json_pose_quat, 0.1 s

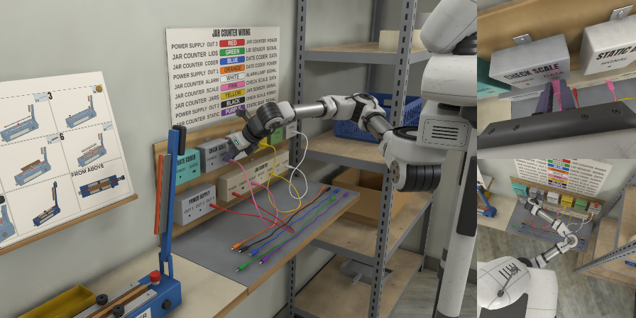R 805 -10 238, 69 -12 -71, -16 -99 0, 15. Base. Camera 174 1096 654, 45 -83 -32, -88 -47 -1
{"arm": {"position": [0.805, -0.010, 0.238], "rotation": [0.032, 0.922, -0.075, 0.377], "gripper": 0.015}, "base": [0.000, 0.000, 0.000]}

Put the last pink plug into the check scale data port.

{"arm": {"position": [0.815, -0.011, 0.238], "rotation": [0.030, 0.920, -0.075, 0.383], "gripper": 0.000}}
